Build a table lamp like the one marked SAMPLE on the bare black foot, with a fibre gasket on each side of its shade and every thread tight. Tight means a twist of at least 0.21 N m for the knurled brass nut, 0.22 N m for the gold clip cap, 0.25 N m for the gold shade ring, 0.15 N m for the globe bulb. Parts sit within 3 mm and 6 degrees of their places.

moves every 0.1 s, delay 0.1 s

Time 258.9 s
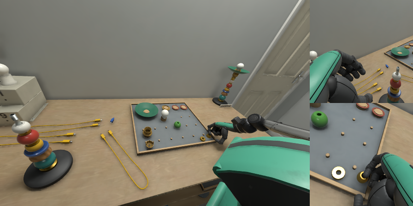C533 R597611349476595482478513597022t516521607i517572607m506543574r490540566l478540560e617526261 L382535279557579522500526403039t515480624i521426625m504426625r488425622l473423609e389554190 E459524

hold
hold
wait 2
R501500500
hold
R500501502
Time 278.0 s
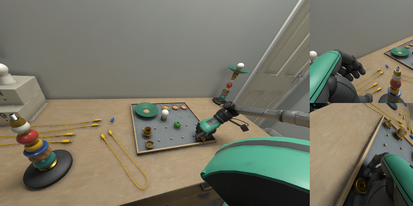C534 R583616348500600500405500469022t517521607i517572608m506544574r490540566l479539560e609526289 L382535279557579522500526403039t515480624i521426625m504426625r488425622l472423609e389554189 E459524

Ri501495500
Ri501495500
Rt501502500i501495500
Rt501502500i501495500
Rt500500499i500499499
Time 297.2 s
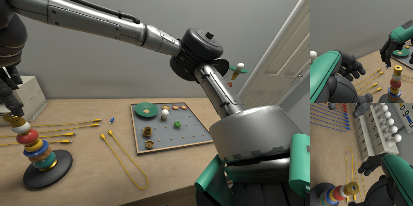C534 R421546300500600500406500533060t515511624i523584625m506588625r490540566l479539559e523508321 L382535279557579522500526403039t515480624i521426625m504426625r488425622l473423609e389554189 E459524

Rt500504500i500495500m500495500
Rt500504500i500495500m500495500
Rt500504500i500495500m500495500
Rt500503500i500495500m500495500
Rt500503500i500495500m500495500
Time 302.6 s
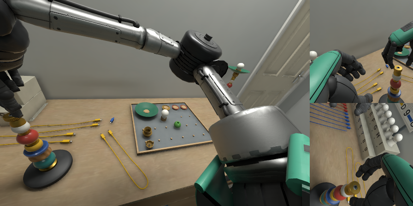C534 R421548300500600500406500533047t515516624i524577625m507579625r490540565l478540558e523509322 L382535279557579522500526403039t515480624i521426625m504426625r488425622l473423609e389554189 E459524

R500500500501496500500i500502500r500500501
R500500499500487500500
R501499500500482500500l500500501
R501499500500488500500
hold
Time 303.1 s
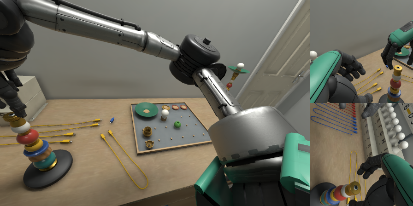C534 R421548300500600500402500518051t515514624i524580625m507579625r490540566l478539559e524512323 L382535279557579522500526403039t515480624i521426625m504426625r488425622l473423609e389554189 E459524

hold
hold
R500500500
hold
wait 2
R498508501500493500500t500505500i500496500m500496500 L505512502t500495500i500504500m500504500r500505500l500504500
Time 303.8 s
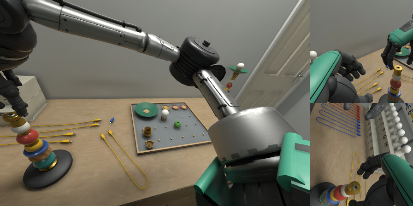C534 R421548300500600500401500515051t515514624i524580625m507579625r490541566l478539560e524513323 L382535279557579522500526403039t515480624i521426625m504426625r488425622l472423609e389554189 E459524

R497516503500484500500i500495500m500495500 L511526504i500505500
R497513503500470499500t500505500i500495500m500495500 L515538506t500495500i500505500m500504500r500505500l500505500
R499503502499457500500t500501500i500499500m500499500e492521503 L516543507t500496500i500505500m500504500r500505500l500505500
R500499500499451500500t500504500i500498500m500498500r500500499l501500499 L517545507t500496500i500505500m500504500r500505500l500505500
R500498500499450500500t500501500m500498500r499500500l501500500 L518545507i500505500m500504500r500505500l500505500
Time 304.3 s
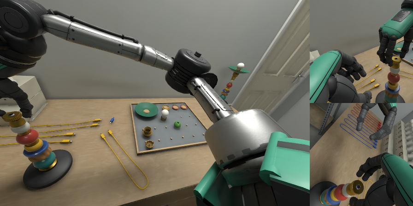C534 R420553301501600501403501474041t515519624i524575625m507574625r490541566l478539560e522520325 L388550282557579521500526403028t515474624i521432625m504430625r488431622l472429609e392562185 E459524

R500499499499450500500t500502500m500499500 L519546507t500496500i500505500m500504500r500505500l500505500
R500500500499452501500t500507499i500496500m500496500r500500498l500500498e464507484 L518547507t500496500i500505500m500504500r500505500l500505500
R500500500500464501500t500502500i500499500m500499500r501500500l500499500 L518546507t500496500i500505500m500504500r500505500l500505500e510516491
R500499500500477500500t500499500 L518545508t500496500i500505500m500504500r500505500l500506500
R501499499500488499500r500500501l500500501 L519545508t500496500i500506500m500504500r500505500l500506500
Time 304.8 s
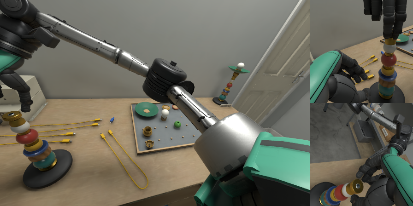C534 R420553301500600500454500411032t515524624i524571625m506571625r490540565l479539558e507526319 L398575286557579521500526403015t515469624i521440626m504437625r488439622l472437609e397572179 E459524

Rt500498500m500501500 L519546507t500496500i500506500m500504500r500505500l500506500
L519546507t500496500i500506500m500504500r500505500l500506500
L518544507t500496500i500505499m500504500r500505500
L515537506t500496500m500504500
L511527505t500495500m500504500
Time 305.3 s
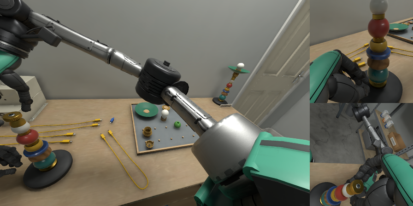C534 R420553301500600500464500407036t515521624i524572625m507572625r490540566l479539559e504526317 L408602290557579521500526403001t515462624i521449625m504444625r488448622l472446609e405583179 E459524

L506514502t500495500m500505500
L502505500t500498499m499500500
Lt501489496i499506498m500502499
Lt500495498i500504499m500500499
Lm500501500
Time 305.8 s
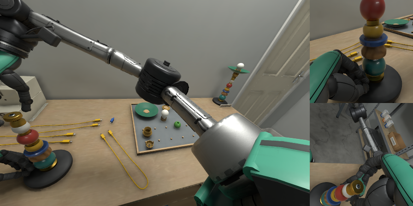C533 R420553301500600500464500407036t515521624i524572625m507572625r490540566l479539559e503526317 L410606291557580522500527404000t515458624i521449625m504448625r488449621l472447609e406585179 E459524

hold
R500499501
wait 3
L501503500
L501504500
L501505499
L501506499499500499500
hold
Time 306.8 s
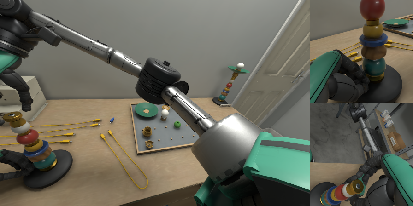C533 R420553302500600500464500407036t515521624i524572625m507572625r490540566l479539559e503526317 L410606292556580522500527404000t514458624i522449626m504448625r488450621l472447609e406585179 E459524

L501506499499500499500
hold
L501506499
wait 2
R499500501t500505500i500495500m500495500
R499500501500500501500 L501507499
Rt500505500m500495500
Rt500504500i500495500m500496500
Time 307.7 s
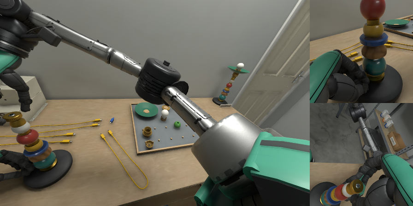C533 R420553302500600500464500407029t515525624i524569625m507569625r490540566l479539559e503526317 L409607292557579523500527404000t514458624i522449626m504448625r488451620l472447609e406585179 E459524

Rt500501500i500499500m500499500
Rt500505499i500497499m500498499r500500499l500500499
Rt501509497i499496498m500496498r500500497l501500497
R499500501t500505498i499497499m500498499
Rt500505498i499497499m500498499r500500497l501501497
Rt500505499i499496499r500500497l501501498
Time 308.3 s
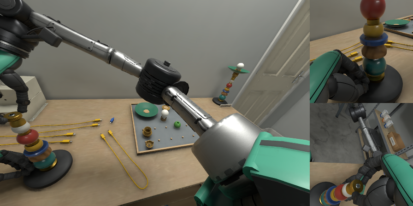C533 R420553302500600500464500407022t515529623i523567625m507566625r490540563l479539556e503526317 L409607292556579523500527404000t514458624i522449626m504448625r488451620l472447609e406585179 E459524

Rt500507499i500495499m499497499l500500498
Rr500500497l500500498
Rt500508498i500494499m500496499l500500498
Ri499494499m500496499r500501497l500501498 Lt501497499i499503499
Rt500509498i499493499l500501498
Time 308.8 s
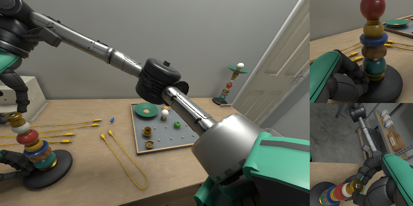C533 R419553302500600500464500407021t515530624i524567625m506565624r490540559l479540553e503526317 L409607292556579523500527404000t514458624i521449626m504448625r488451620l472447609e406585179 E459524

Rm500496499
Rr499501498l500501499 Li500503499
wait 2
R500501501500509500500t500507498i499494498m500497499r500502499 Lt501496499
R500501501500520500500l500500499
R500501501500537500500i499495499m500498500
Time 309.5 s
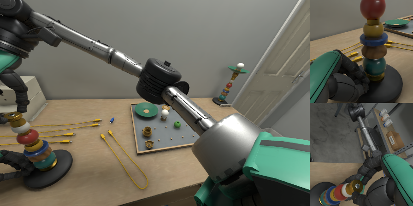C533 R420553302500600500459500409021t515529624i524566625m506564625r490542556l478542551e505527318 L409607292557579523500527404000t515458624i521449626m504448625r488451620l472447609e406585179 E459524

R500501501500551499500t501509498m500497499e541491518
R501501501500556500500t502511497i498494498m500496499
R501502500500554501500
R500502500500553501500t502509498m500497499e519473500 L501507499
R500502500500553500500t502510498
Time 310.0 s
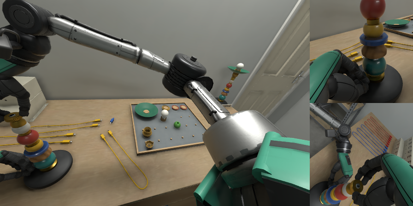C533 R420553302500600501402500480020t515530624i524566625m506564625r490543556l478542550e524518325 L409607292556579523500527404000t515458624i521449626m504448625r488451620l472447609e406585179 E459524

R500502500500554500500t502511497i499493499m500496499
R500502500500557500500
R499502500500560500500e469472476
R499503500500561500500
R499503500501561500500t502510498m500498499e456482466 Lt501497499
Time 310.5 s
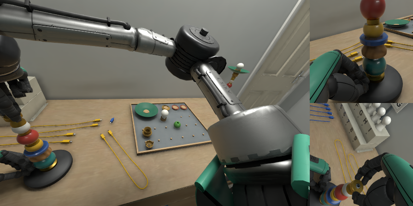C533 R420552301500600500425500566020t515529624i524566625m506564625r490543556l478542550e518506319 L409607292556579523500527404000t515458624i521449626m504448625r488451620l472447609e406585179 E459524

R499502500500561499500t502509498i499495499
R499502500500561499500t502509498i499496499
R498503500500561499500t503508498m500499500e454509462 Lt501496499
R498503499500554498500i499497499
R499502499499538498500
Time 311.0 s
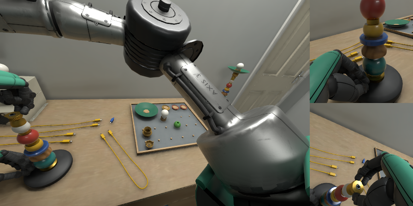C533 R420552301499600501535500594021t513528624i524564625m506563625r490543556l478542550e491504297 L409606292556579523500527404000t515458624i521449626m504448625r488450620l472447609e406585179 E459524

R499503500499522499500t504509498
R499502500499510500500t504510498i499496499m500498499
Ri499495499 Lt501497499
R499503501499500499500t504510498
hold
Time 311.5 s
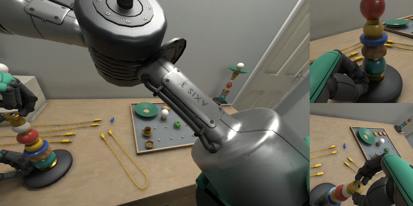C533 R420552301499600501561500579021t514529624i524565625m506564625r490543556l478542550e488504292 L409606292556579523500527404000t515458624i521449626m504448625r488450620l472447609e406585179 E459524

R499502500
R499502501499496499500t502506499i499497499m500499500
R499502502499488499500t500501500i500499500m500499500e506501510
R499502502498475499500t500499500i500501500m500501500e514503522
R498503502498457500500t500499500i500502500m500502500e527493529
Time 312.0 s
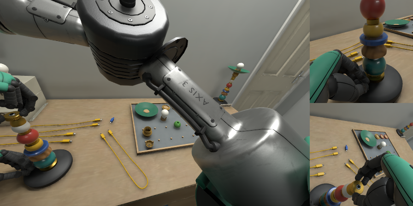C533 R420552301500600502550499586023t514527624i523565625m506564625r490543556l478542550e491504296 L409607292557579523500527404000t515458624i521449626m504448625r488450620l472447609e406585179 E459524

R499502502499444500500t500499500i500503500m500502500
R501500500499440499500t500499500i500503500m500503500 L502508499t501496499
R501500500499440499500t499498499i500503500m500503500
R500500500499439499500 L501507499
R500500500499439499500e542518532
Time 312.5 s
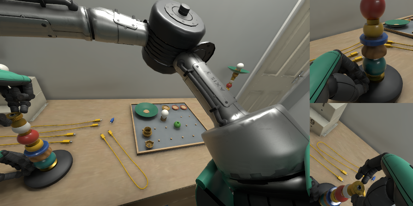C533 R420553301500600501453499588030t514524624i523569625m506568625r490543556l478542550e512504315 L409607292556579523500527404000t515458624i521449626m504448625r488451620l472447609e406585179 E459524

R500500500499439500500t501500500i500501500m500501500r500499502l500499501 L501508499
R500499500498441500500m500502500r500498506l501498505
R499500500498444500500r500498504l501499504e517529516
R498500501498446500500r500497504l501499506
R498499501499446500500r500498504 Lt500497499
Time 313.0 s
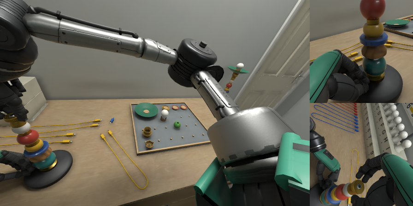C533 R420553301501600501401501511032t514523624i523570625m506570625r490541560l478540554e523514324 L409607292556579523500527404000t515458624i521449626m504448625r488451620l472447609e406585179 E459524

R499498501498446501500l500499504e479534500 L501507499
R499499501498444500500l500500502
R499500501498443500500r500500502
R499500499498453500500 Lt501497499
R499500499499468500500r500501501e473497485
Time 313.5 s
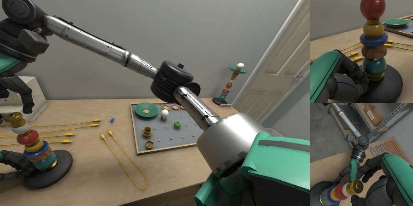C533 R420553302500600501437501422032t515523624i523570625m506571625r490539564l478539559e511528322 L409607292556579523500527404000t514458624i521449626m504448625r488451620l472447609e406585179 E459524

R500500500499483499500r500501501
Lt501496499
R499500500500499500500
hold
Ri500499500m501499500
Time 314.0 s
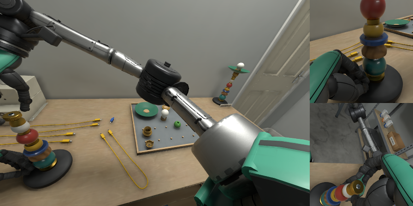C534 R420552301499600500464500407032t515523624i523570625m506571625r490540566l478539559e504527317 L410606292557579523500527404000t514458624i521449626m504448625r488451620l472447609e406585179 E459524

R500501501500500499500t500504500i500495500m501496500
R500501501499499499500 Li499504499
R499501500i500495500m500496500
Rt500503500m500497500
Rt501500500i500499500m499500500 Li500503499
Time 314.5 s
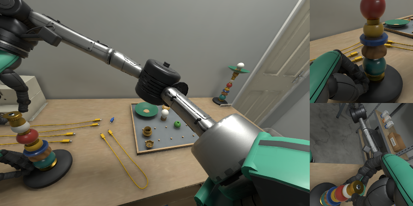C534 R420552301500600500465500407025t515526624i524566625m507567625r490540566l478539559e503527317 L410606292557579523500527404000t514458624i521448626m504448625r488451620l472447609e406585179 E459524

Rt501506499i500497499m499498499r500500499l501500499
Rt501511497i499495498m500496498r500500497l501500497
hold
Rt501509498m500497499r500500497
Rr500500497l500500498
R500500500500501500500i500495499l500500498
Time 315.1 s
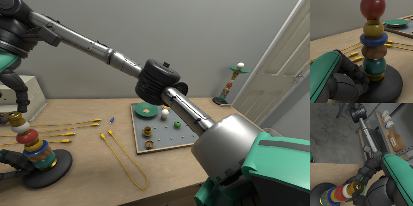C534 R420553301500600500464500407022t515528624i523565625m506564624r490540562l479539556e503527317 L409606292557579523500527404000t514458624i521449626m504448625r488451620l472447609e406585179 E459524

R500500500500507500500r500500497l501501498
R499500500500516500500t501509498r500500497l501501498
R499500501501533500500t501510498i499495499m500497499l500501498e530496516
R499501501501550499500i499495499r500501497l500500498
R500501500500556500500t502511498i499494499m500496500l500501498
